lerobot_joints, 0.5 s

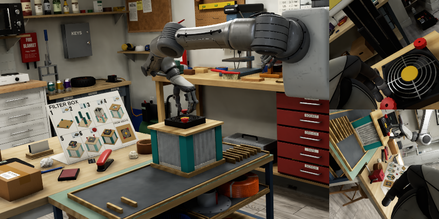R joints 19 68 6 94 104 -77 -87, 624 -522 341, 57 1 -82, 5 100 5, 25, tips 14 22 134, 16 80 135, 7 47 80, -11 43 71. L joints 89 25 -112 44 -37 95 35, 633 73 234, 0 1 -100, 98 18 1, 33, tips 15 -26 134, 25 -76 135, 6 -75 135, -11 -43 71. Torso joints 801. Base. Camera -639 1319 617, 73 -65 -21, -67 -74 -7
{"right_j1.pos": 19.3, "right_j2.pos": 68.5, "right_j3.pos": 6.4, "right_j4.pos": 94.1, "right_j5.pos": 103.9, "right_j6.pos": -76.5, "right_j7.pos": -87.0, "right_grip.pos": 24, "right_thumb_x.pos": 13.9, "right_thumb_y.pos": 22.2, "right_thumb_z.pos": 134.5, "right_index_x.pos": 16.2, "right_index_y.pos": 79.7, "right_index_z.pos": 135.0, "right_middle_x.pos": 6.7, "right_middle_y.pos": 47.0, "right_middle_z.pos": 79.8, "right_ring_x.pos": -10.7, "right_ring_y.pos": 43.2, "right_ring_z.pos": 70.9, "left_j1.pos": 89.5, "left_j2.pos": 25.0, "left_j3.pos": -111.7, "left_j4.pos": 44.1, "left_j5.pos": -37.1, "left_j6.pos": 95.1, "left_j7.pos": 35.4, "left_grip.pos": 32, "left_thumb_x.pos": 14.6, "left_thumb_y.pos": -26.3, "left_thumb_z.pos": 134.0, "left_index_x.pos": 25.4, "left_index_y.pos": -75.6, "left_index_z.pos": 135.4, "left_middle_x.pos": 6.4, "left_middle_y.pos": -75.3, "left_middle_z.pos": 135.5, "left_ring_x.pos": -10.8, "left_ring_y.pos": -43.1, "left_ring_z.pos": 71.4, "t1.pos": 800.9, "forward.pos": 0.0, "left.pos": 0.0, "turn_left.pos": 0.0}

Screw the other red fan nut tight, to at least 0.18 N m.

{"right_j1.pos": 19.2, "right_j2.pos": 68.5, "right_j3.pos": 6.4, "right_j4.pos": 94.0, "right_j5.pos": 103.9, "right_j6.pos": -76.6, "right_j7.pos": -87.1, "right_grip.pos": 24, "right_thumb_x.pos": 13.9, "right_thumb_y.pos": 22.2, "right_thumb_z.pos": 134.5, "right_index_x.pos": 16.2, "right_index_y.pos": 79.3, "right_index_z.pos": 135.0, "right_middle_x.pos": 6.6, "right_middle_y.pos": 47.1, "right_middle_z.pos": 80.0, "right_ring_x.pos": -10.9, "right_ring_y.pos": 43.5, "right_ring_z.pos": 70.2, "left_j1.pos": 86.9, "left_j2.pos": 44.5, "left_j3.pos": -108.1, "left_j4.pos": 72.7, "left_j5.pos": -28.7, "left_j6.pos": 52.7, "left_j7.pos": 85.6, "left_grip.pos": 24, "left_thumb_x.pos": 15.6, "left_thumb_y.pos": -30.3, "left_thumb_z.pos": 134.0, "left_index_x.pos": 25.4, "left_index_y.pos": -70.6, "left_index_z.pos": 135.4, "left_middle_x.pos": 6.4, "left_middle_y.pos": -70.3, "left_middle_z.pos": 135.5, "left_ring_x.pos": -10.8, "left_ring_y.pos": -43.1, "left_ring_z.pos": 71.5, "t1.pos": 801.1, "forward.pos": 0.0, "left.pos": 0.0, "turn_left.pos": 0.0}
